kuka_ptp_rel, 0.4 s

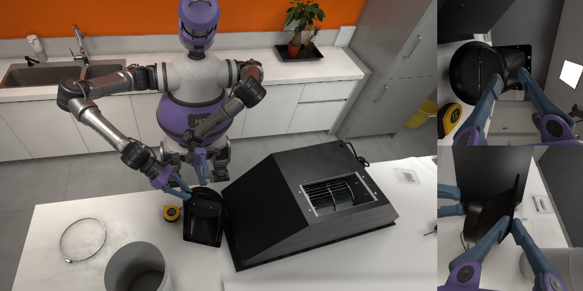R joints 118 39 -122 90 -37 26 -54, 625 -108 250, 43 70 -57, 90 -35 25, 2. L joints 115 -16 -132 103 -147 99 67, 535 -34 192, 100 10 0, -3 27 96, 30. Torso joints 314. Camera 1070 -132 1034, -62 16 -76, 18 98 6

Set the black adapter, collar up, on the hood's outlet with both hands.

R: GRIP(0.0)
L: PTP_REL {A1 -4.29, A2 -2.22, A3 -4.37, A4 -2.55, A5 -3.38, A6 5.20, A7 5.61}
